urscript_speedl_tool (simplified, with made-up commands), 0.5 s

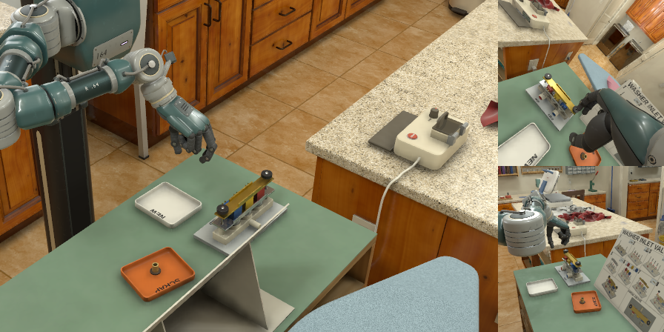R -73 977 1364, 0 100 1, 95 0 -32, 45, tips 15 17 124, 24 77 125, 6 77 125, -10 40 66, -21 39 59. Base. Camera 2045, 3 59 80, 100 -5 0

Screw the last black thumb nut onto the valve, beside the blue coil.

halt
